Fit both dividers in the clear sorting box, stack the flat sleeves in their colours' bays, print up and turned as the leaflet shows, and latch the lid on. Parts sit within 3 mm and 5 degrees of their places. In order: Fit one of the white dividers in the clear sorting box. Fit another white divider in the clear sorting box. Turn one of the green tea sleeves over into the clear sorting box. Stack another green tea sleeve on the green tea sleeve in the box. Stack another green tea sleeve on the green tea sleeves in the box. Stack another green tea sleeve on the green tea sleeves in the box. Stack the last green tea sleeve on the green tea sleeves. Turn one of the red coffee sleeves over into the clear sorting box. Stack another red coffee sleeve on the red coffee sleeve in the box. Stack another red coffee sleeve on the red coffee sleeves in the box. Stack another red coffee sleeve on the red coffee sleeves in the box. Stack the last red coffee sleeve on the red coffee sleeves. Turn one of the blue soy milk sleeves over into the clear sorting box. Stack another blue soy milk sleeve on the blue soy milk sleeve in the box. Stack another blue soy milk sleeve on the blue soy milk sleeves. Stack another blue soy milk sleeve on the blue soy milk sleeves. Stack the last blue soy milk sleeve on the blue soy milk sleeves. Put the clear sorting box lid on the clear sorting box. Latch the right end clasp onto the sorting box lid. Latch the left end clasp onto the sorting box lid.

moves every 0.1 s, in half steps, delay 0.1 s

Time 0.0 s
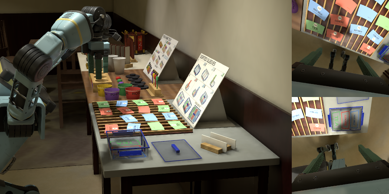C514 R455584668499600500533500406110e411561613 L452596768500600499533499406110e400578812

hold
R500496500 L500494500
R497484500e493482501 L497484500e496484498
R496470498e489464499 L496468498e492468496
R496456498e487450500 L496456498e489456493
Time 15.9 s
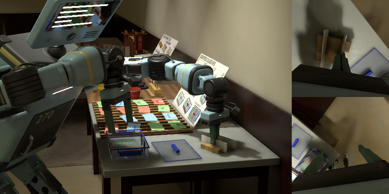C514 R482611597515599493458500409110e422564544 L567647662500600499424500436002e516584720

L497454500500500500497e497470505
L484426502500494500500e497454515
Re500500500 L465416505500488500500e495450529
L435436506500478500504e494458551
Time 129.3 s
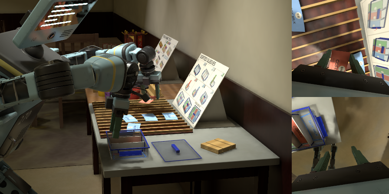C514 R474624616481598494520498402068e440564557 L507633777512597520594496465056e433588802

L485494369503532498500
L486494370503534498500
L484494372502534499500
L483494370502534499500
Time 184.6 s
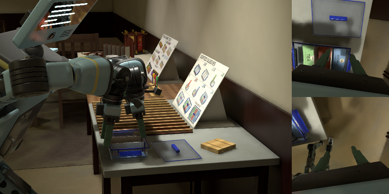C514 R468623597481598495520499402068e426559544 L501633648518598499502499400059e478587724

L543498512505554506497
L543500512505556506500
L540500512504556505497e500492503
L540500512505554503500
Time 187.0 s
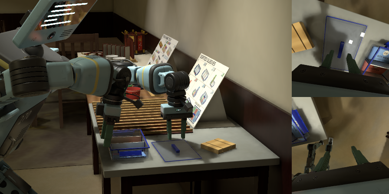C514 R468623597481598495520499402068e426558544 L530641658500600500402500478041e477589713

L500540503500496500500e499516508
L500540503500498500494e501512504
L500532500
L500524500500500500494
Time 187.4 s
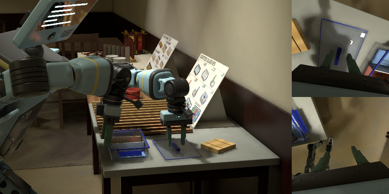C514 R468624597481598495520499402068e426559544 L530648658500600500403500476039e477592713

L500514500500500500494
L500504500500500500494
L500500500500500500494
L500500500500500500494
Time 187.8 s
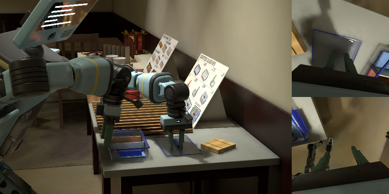C514 R468623597481598495520499402068e426559544 L530651658500600500403500476027e477594713

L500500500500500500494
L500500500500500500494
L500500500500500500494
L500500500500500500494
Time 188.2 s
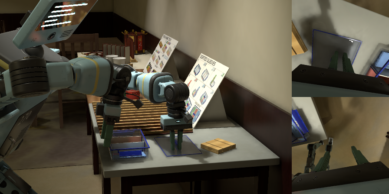C514 R468623597481598495520499402068e426559544 L530651658500600500403500476015e477594713

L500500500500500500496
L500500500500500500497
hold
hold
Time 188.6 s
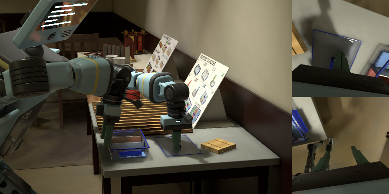C514 R468623597481598495520499402068e426559544 L530651658500600500403500476000e477594713

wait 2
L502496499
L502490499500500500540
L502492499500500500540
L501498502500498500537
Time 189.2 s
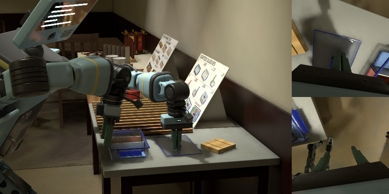C514 R468623597481598495520499402068e426559544 L530650658500600500403500476012e477594713

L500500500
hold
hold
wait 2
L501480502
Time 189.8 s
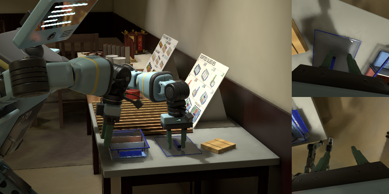C514 R468623597481598495520499402068e426559544 L530650658500600500403500475042e477593713

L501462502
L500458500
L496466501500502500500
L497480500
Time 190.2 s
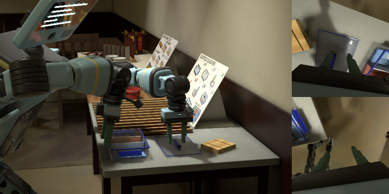C514 R468623597481598495520499402068e426559544 L530644658500600500403500475042e477591713

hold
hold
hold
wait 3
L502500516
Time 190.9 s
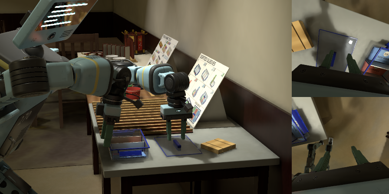C514 R468623597481598495520499402068e426559544 L530641658500600500403500476042e477589713

L505500532
L509500547500502500500
L510502551
L509500544500502500500
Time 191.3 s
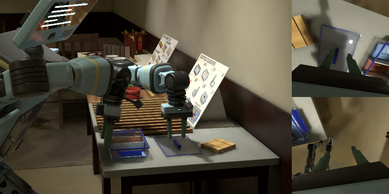C514 R468623597481598495520499402068e426559544 L531641664500600500403500477042e478590719

L505500532
L502500516
hold
hold
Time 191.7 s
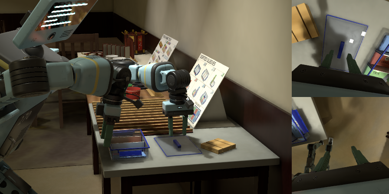C514 R468623597481598495520499402068e426559544 L532642671500600500403500478042e478590725

hold
hold
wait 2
L500514500
L500528500
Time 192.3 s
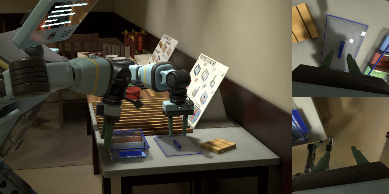C514 R468623597481598495520499402068e426559544 L532642671500600500403500478042e478590725

L498536501e500510503
L500536500500500500494
L500530500
L499524498498500501494
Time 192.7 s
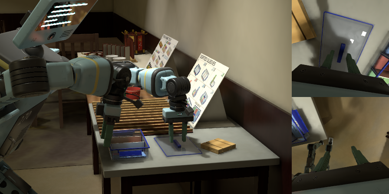C514 R468623597481598495520499402068e426559544 L532649671500600500403500478036e478593725

L500512500500500500494
L500504500500500500494
L500500500500500500494
L500500500500500500494
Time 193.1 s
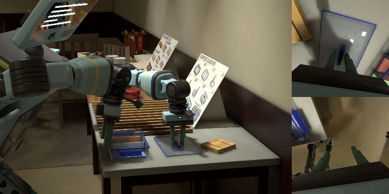C514 R468623597481598495520499402068e426559544 L532652671500600500403500478024e478595725

L500500500500500500494
L500500500500500500494
L500498500500500500494
L500500500500500500495
